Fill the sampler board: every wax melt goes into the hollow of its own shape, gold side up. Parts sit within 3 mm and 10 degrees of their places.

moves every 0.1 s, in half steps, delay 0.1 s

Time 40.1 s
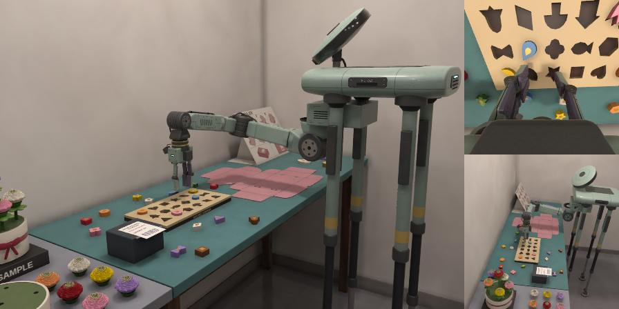C512 R447611636500600500441500419049e508566703

R372506505500496500500
R380510505500496502500
R408524504
R438536503
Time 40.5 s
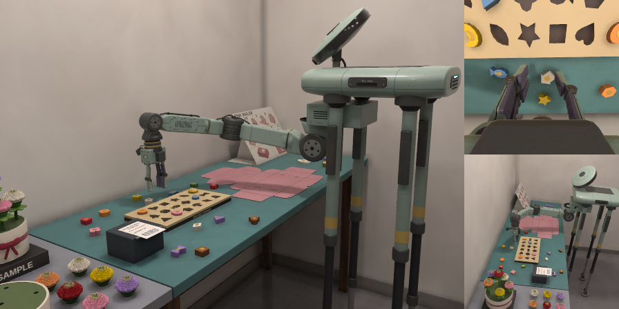C512 R422612636501600499443500418049e498566686

R470534503
R488526502
R498512500
hold
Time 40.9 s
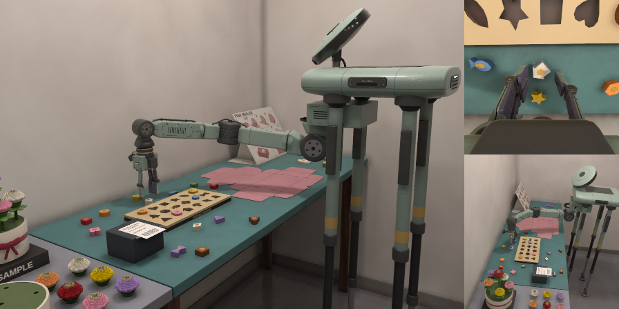C512 R416618637500600500443500418049e495569679

hold
R500516500
R500528500
R500532500
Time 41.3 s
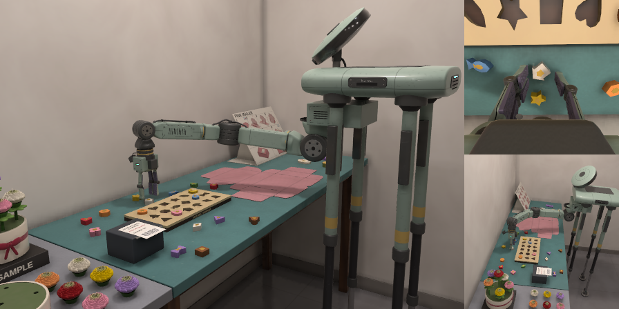C512 R416620637500600500443500418049e495570679

R500522500500500500484e502502504
R500512500e502496502
Re500498500
hold
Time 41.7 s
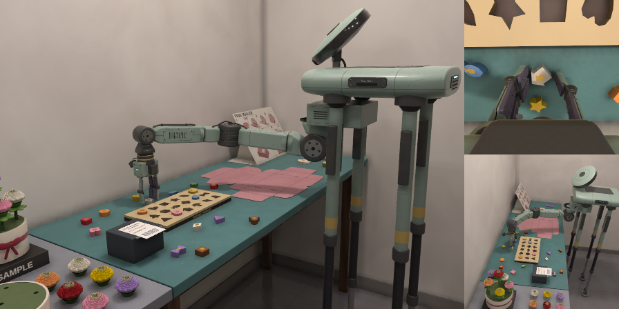C512 R416624637500600500443500418049e495571680

hold
hold
hold
hold
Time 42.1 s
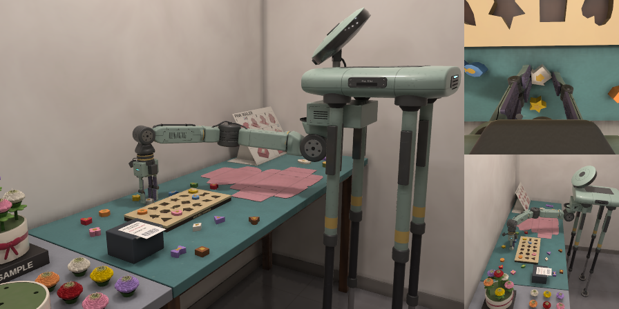C512 R416624637500600500443500418037e495572680

hold
hold
R500498500500500500495
R500488500
R500474498
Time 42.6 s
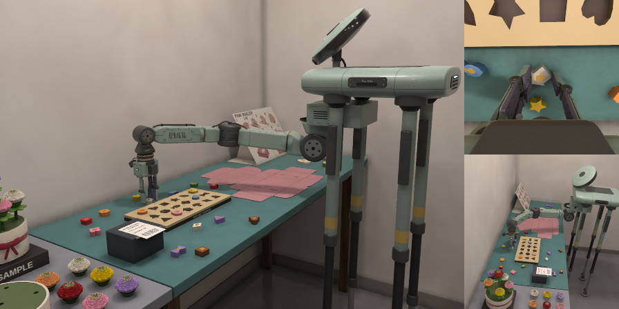C512 R416624637500600500443500418037e495571680

R506452494500498500500
R514436488500492500500
R535436473500480500500
R557450455500466500500e512472520
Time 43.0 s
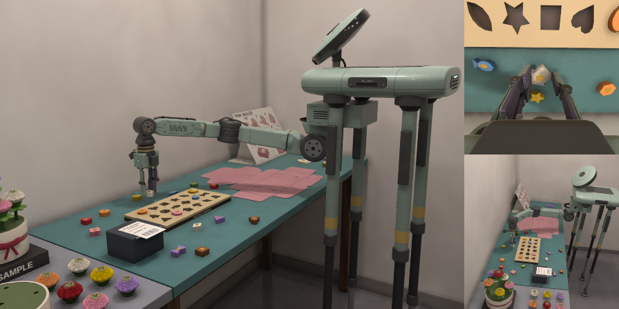C512 R418613635500600500446500416037e496568680

R581474438500452500500
R598488426500442498500
R606500416500434498500e504504514
R606502416500434498500e502502506
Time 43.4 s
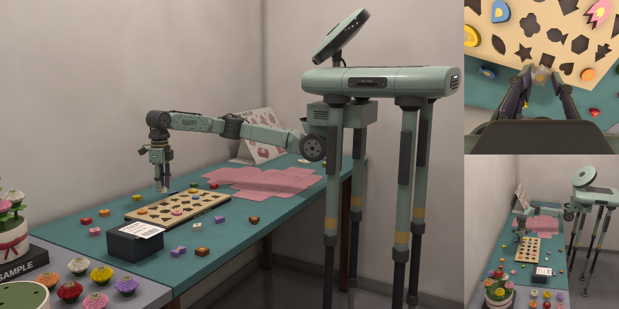C512 R435608622499600500479500402037e498565685

R600504422500438498500e498504498
R587508432500448498500e496510494
R567522447500462496500e494512490
R547532463498474498500
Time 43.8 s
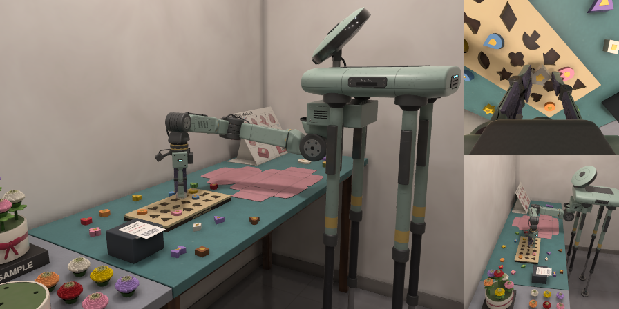C512 R455609607499600500519501402037e498565685

R520532482498488498500
R508524494
R500512498
R500504500
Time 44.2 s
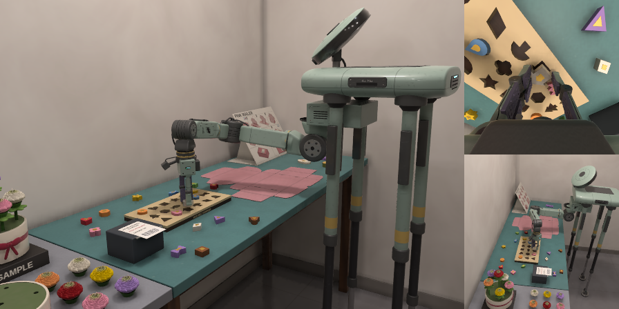C512 R459615604500600500527500404037e497568684

hold
hold
R500506500500498500500
R500512500
R500516500
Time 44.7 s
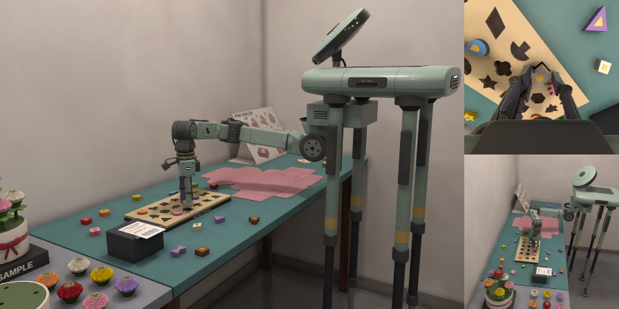C512 R459615604500600500527500404037e497569685

R500514500
R500514500
R500514500
hold
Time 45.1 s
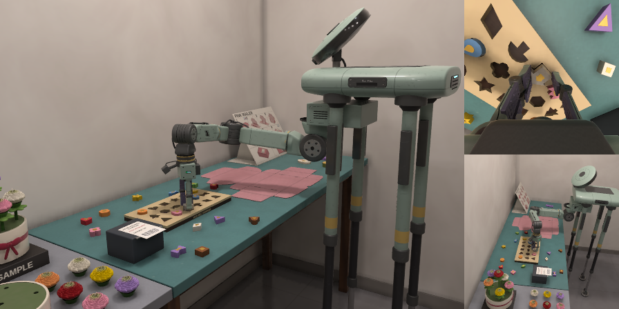C512 R459618604500600500528500404037e497571685

hold
hold
R500504500
R500508502500500500510
R500506502500500500505
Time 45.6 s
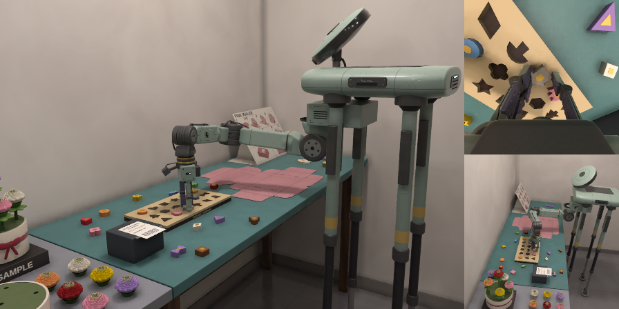C512 R459620604500600500528500404037e497572685

R500502500
hold
R500498500
R500486500
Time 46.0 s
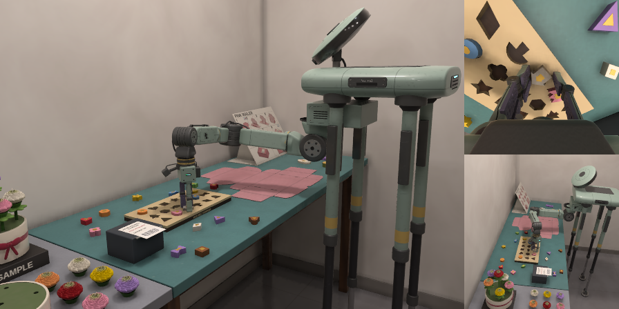C512 R459620604500600500528500404042e497572685

R500472498
R504458484e496472484
R511452466502498500494e493466470
R521464432502496500500e485474446
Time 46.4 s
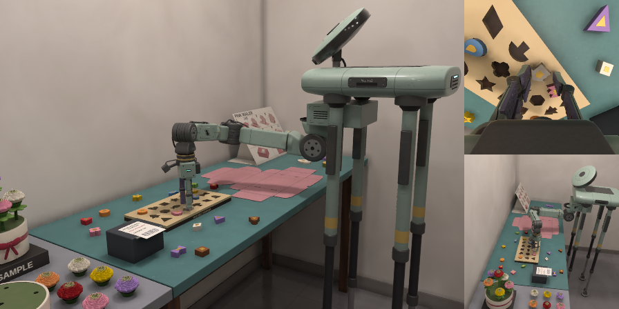C512 R459616603500600500528500404042e497569684

R532484403500494500500e480486426
R536502385500492500500e478494410
R538508385500492500500e482498408
R530522407
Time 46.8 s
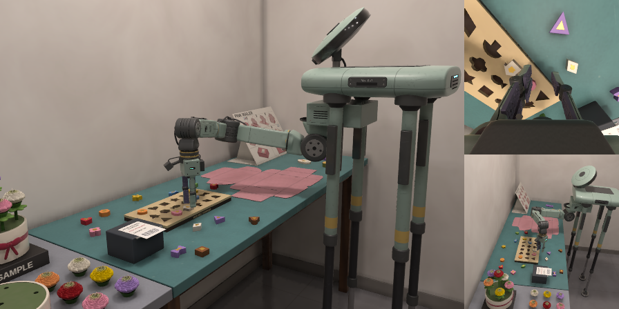C512 R465611585500600500532500405036e493565670

R521534434498496500500
R511536468
R504526488
R500512500
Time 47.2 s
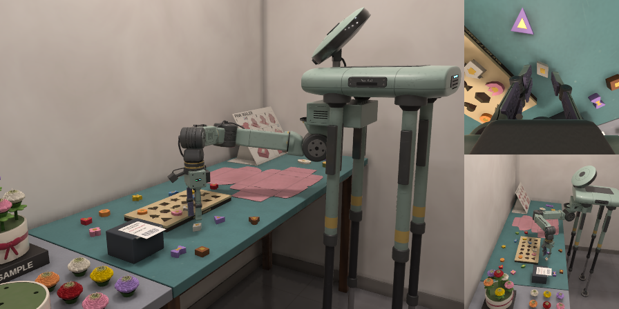C512 R470617571500600500535500406036e491568658

hold
hold
hold
R500514500
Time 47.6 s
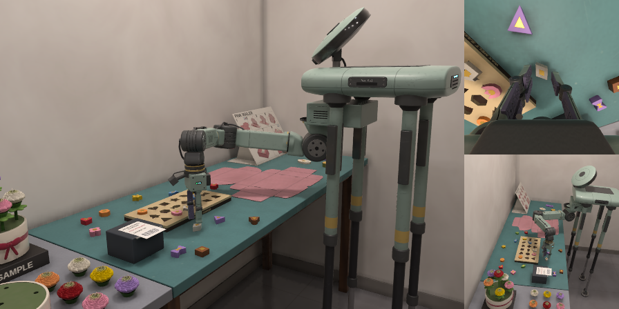C512 R470618571500600500535500406036e491569658

R500528500
R500530500
R500522500500500500484
R500512500
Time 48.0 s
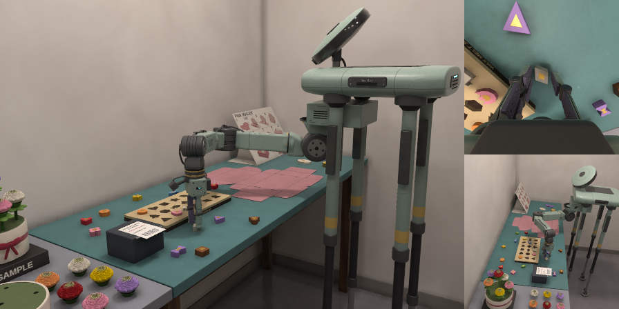C512 R470623571500600500535500406036e491572658

hold
hold
hold
hold
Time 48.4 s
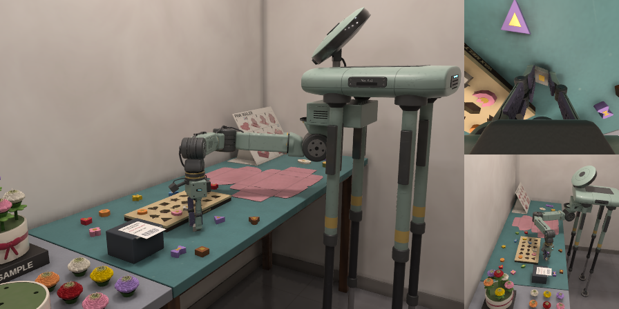C512 R470624571500600500535500406024e491573658

R500498500500500500495
R500488500e502482502
R500472502e502476500
R500448510500504500500
R502434522500510500500
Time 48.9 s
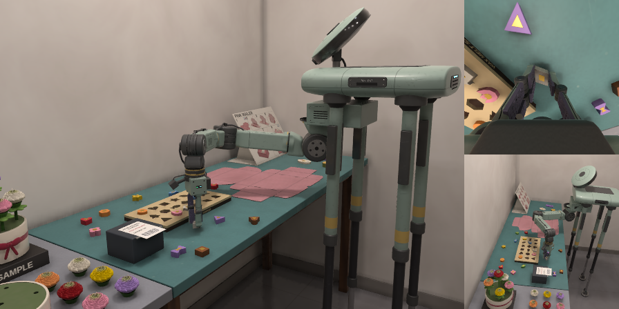C512 R470620571500600500535500406024e491570658

R503438550502522500500
R506452578502534500500e515474570
R508476608500550500500e522484598
R509492626500560500500e533492621
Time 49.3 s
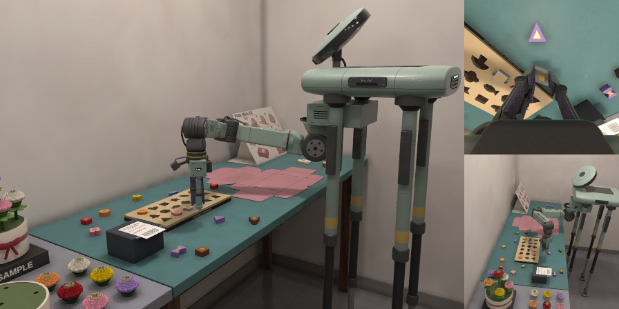C512 R471609583499600500517500401024e493564667

R509500638500566498500e543498625
R511500638500568498500e553498623
R511504632502564498500e558502611
R509508620502556498500e558502595
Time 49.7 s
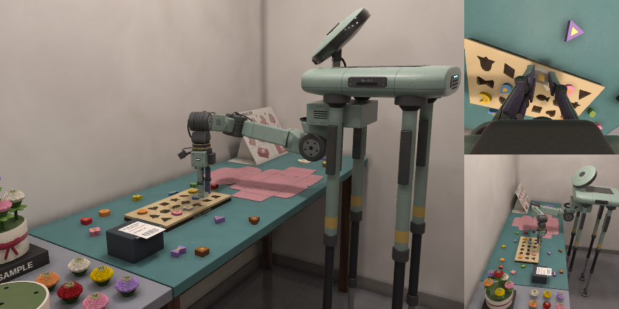C512 R473608611499600499471499404024e501563692

R506522592502540498500
R505530562500526498500
R503532530500512500500
R500524510500506500500
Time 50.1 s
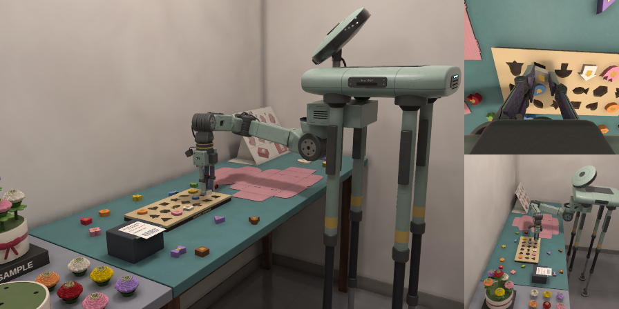C512 R474613628500600500447500415024e511566708

R500514500
hold
hold
hold
R500506500
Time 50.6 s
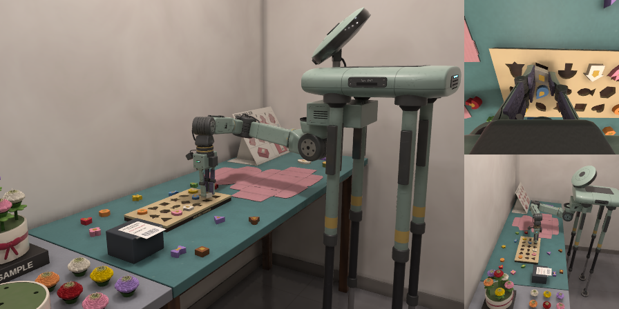C512 R474615628500600500446500416024e512568709

R500512500
R500516500
R500514500
R500514500
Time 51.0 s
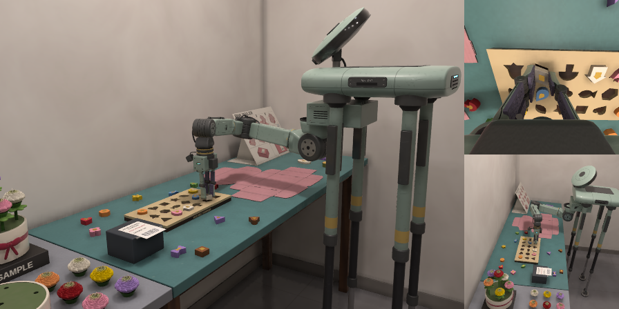C512 R474617628500600500446500416024e512569709

R502514500
hold
R500504500
hold
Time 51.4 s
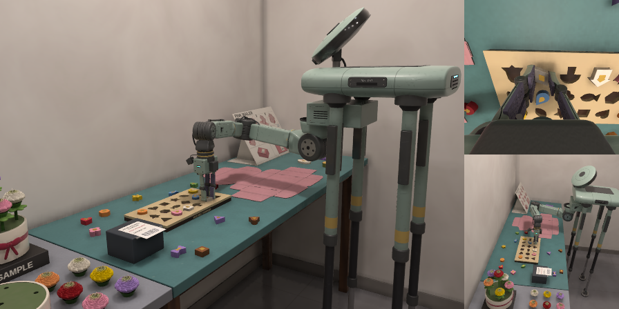C512 R474620628500600500446500416024e512570710

hold
R500502500
R500506500502500500510
R500506500502500500505
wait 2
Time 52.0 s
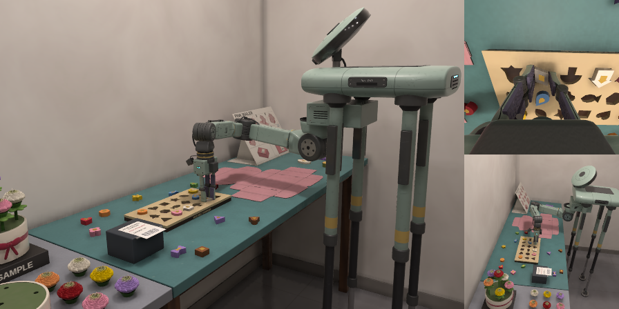C512 R474621628500600500446500416029e511570709

R500498500
R500488500e502486500
R500476498
R502460486500498500500
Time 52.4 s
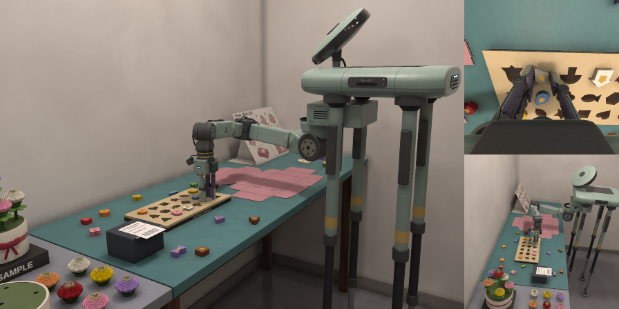C512 R474620628500600500446500416029e512569709

R509452470500496500517
R515462440500492500500
R524482414500486500500e459482437
R530496389500480500500e450486417
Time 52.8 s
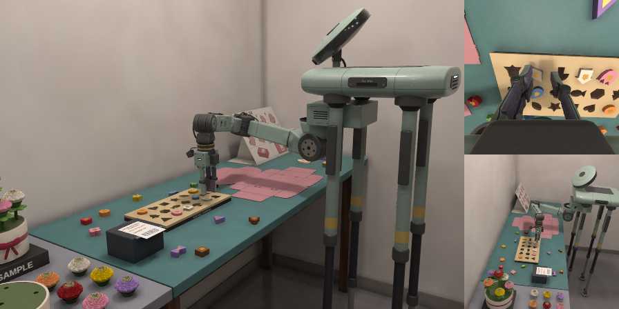C512 R476611622500600500449500414037e509565704

R535500375500476500500e448488405
R535504375500476500500e452494399
R530510389498480500500e462498405
R524524416498486500500
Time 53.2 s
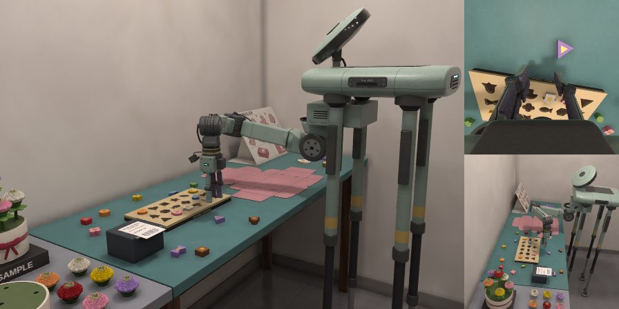C512 R482611598500600501463501407046e498562685

R515534446498492500500
R507534474498496500500
R502524490
hold
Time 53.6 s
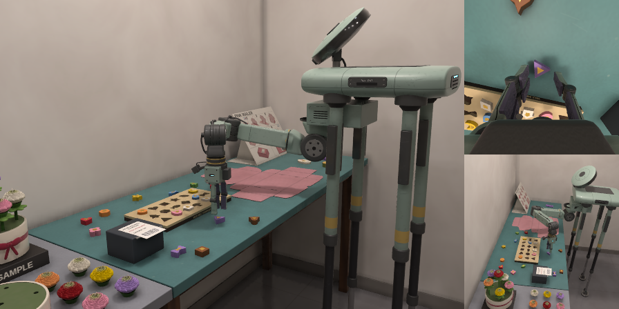C512 R486617585500600501469501405046e494565674

hold
hold
R500516500500498500500
R500530500
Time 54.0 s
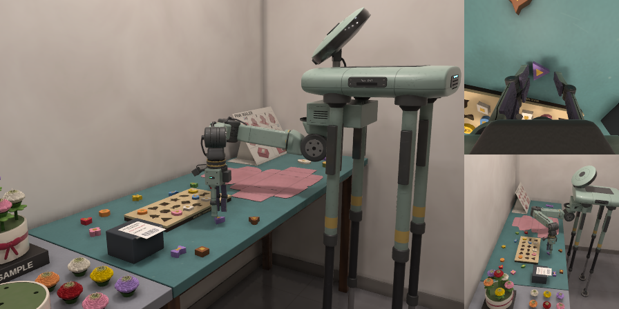C512 R486618585500600500470500405046e494566674

R500532500500498500500
R500522500500498500484
R500512500e500498498
hold
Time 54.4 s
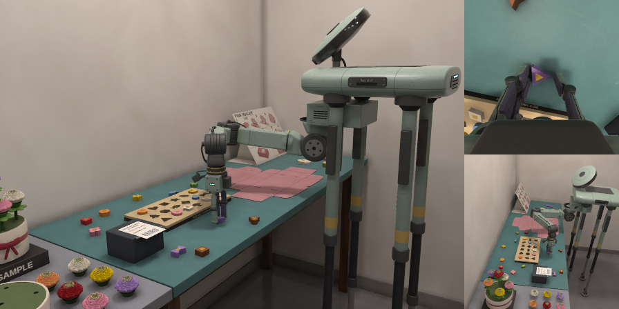C512 R486624585500600500471500404044e494569675

hold
hold
hold
R500496500
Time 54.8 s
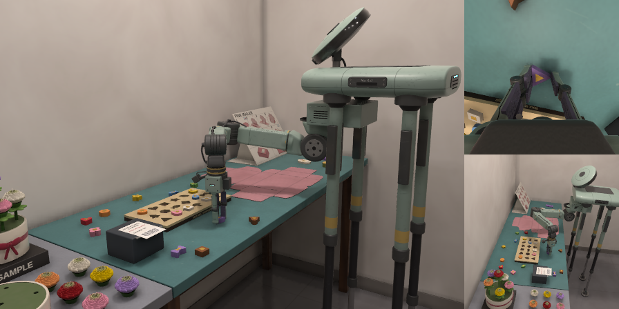C512 R486624585500600500471500404034e494568675

R500486500
R498472500
R490450500
R478432498500498500500
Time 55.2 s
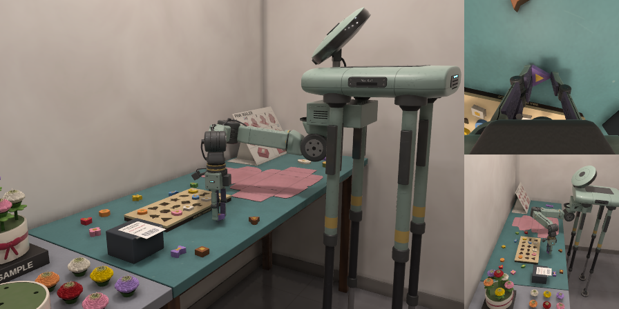C512 R486620585500600500471500404034e494567675

R450436493500492500500e500470482
R420454490500488500500e497478470
R388476488500482500500e493492460
R372492485500480500500e489502446
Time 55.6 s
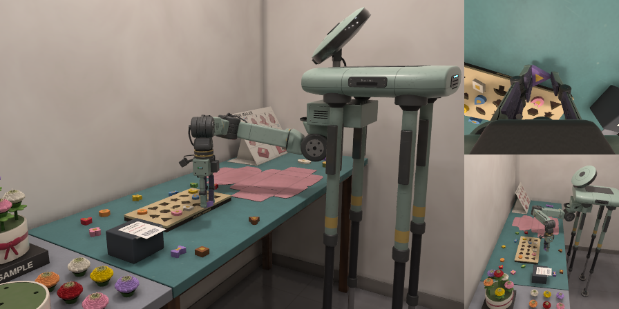C512 R474609583501600500477500403034e494562671

R370502485500480502500e489506440
R380508487500482504500e491506440
R404522490500486504500
R436532493500490504500
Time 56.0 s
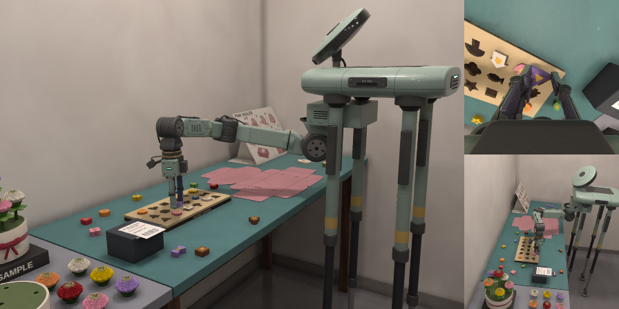C512 R449609580501600500490501400034e492563659

R468534495
R488524500
R498514500
hold
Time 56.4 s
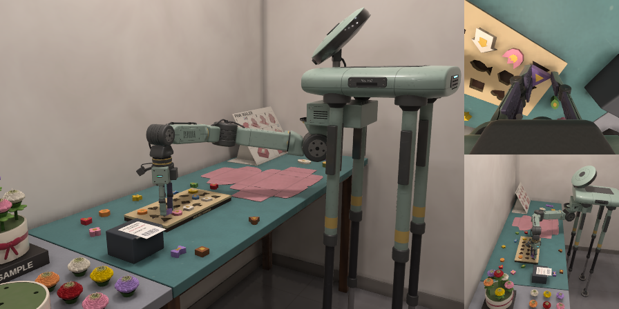C512 R443615580500600500494500400034e491566655

hold
hold
R500506500
R500512500
R498516502
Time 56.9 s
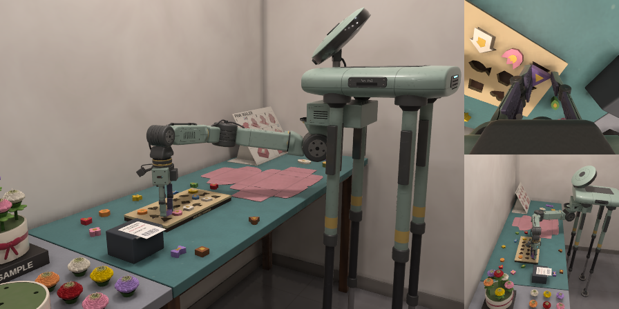C512 R443615580500600500494500400034e491567655

R498514502
R500512500
R500512500
R500510500
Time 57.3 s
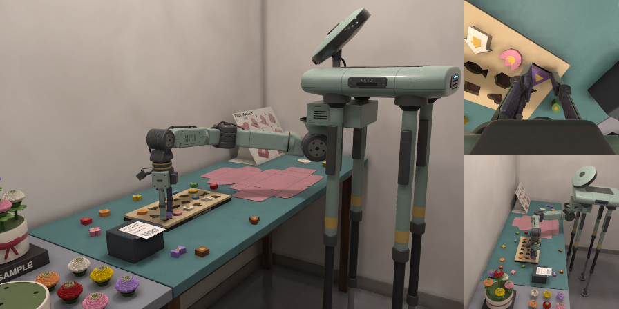C512 R442618580500600500494500400034e491568655

hold
hold
R500498500
R500492500
R502490500
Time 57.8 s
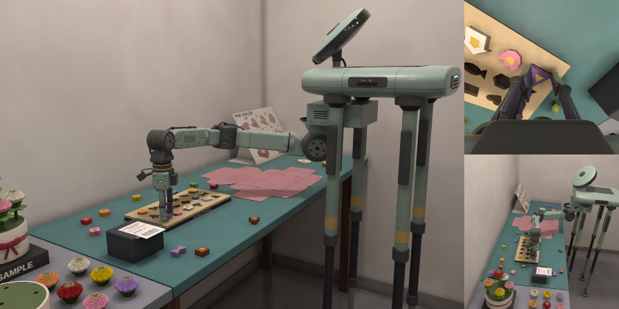C512 R442619580500600500494500400034e491569655

hold
R502504500
R500512500
R500514500e500500502
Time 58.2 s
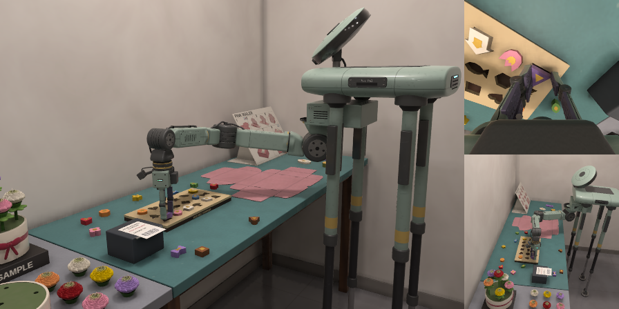C512 R443618580500600500494500400034e491568655

R500510500
hold
R500502500
hold
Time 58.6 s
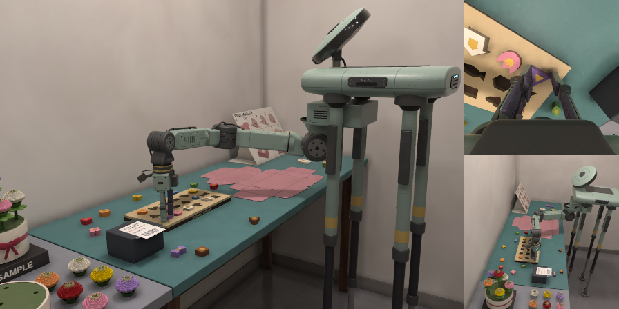C512 R443620580500600500494500400034e491569656

hold
R500502500
R500506500500502500510
R500506500500502500505
hold
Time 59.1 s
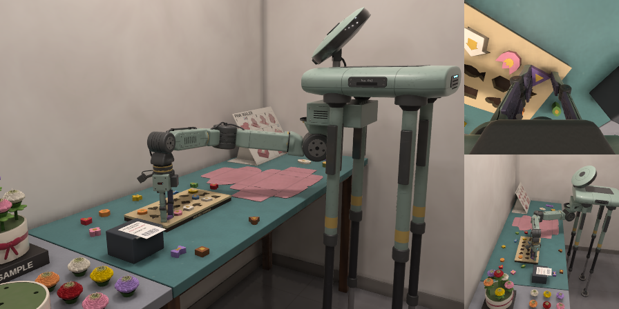C512 R443621580500600500493500400037e491569656

hold
R500502500
R500492500
R500478498
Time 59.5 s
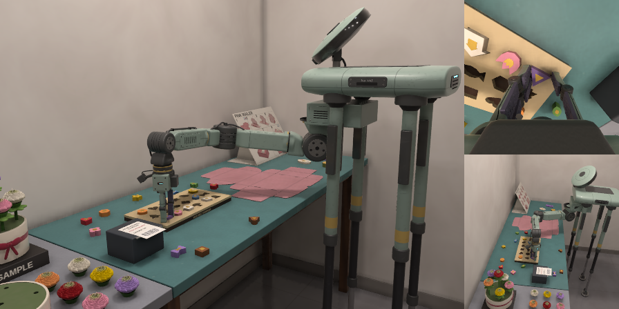C512 R443621580500600500493500400039e491569656

R504452488500502500500
R511432472500506500513
R519428442500512500500e507462446
R526438415500518500500e510462418
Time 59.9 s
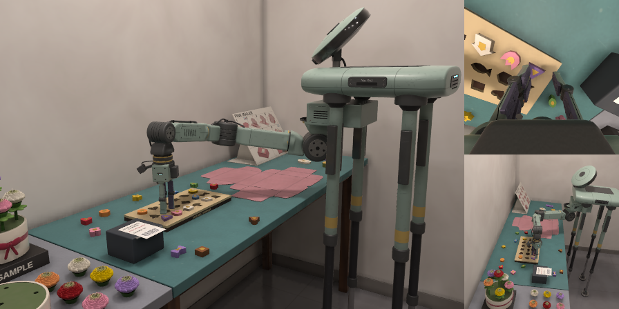C512 R444610576500600500490500401043e491565653

R534460389500524500500e514472398
R539480377500530500500e520486386
R543494371500534500500e529496381
R543500371500534500500e539502373
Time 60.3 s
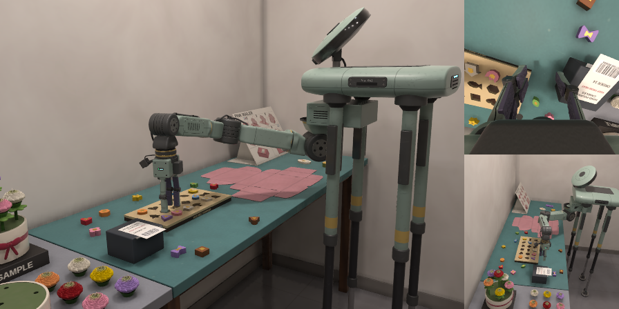C512 R451603554500600500472500404052e494560633

R541508377500530502500e547504377
R532520397500524502500e550508391
R524534424498516502500
R515550450498510500500
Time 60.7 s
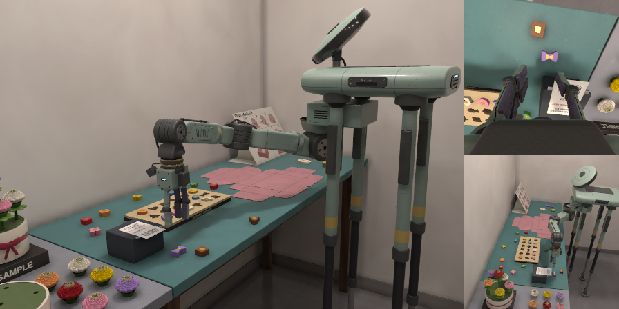C512 R459605530500600501453501412052e504560608

R504556478
R500556492
R498542500500500502500
R500528500
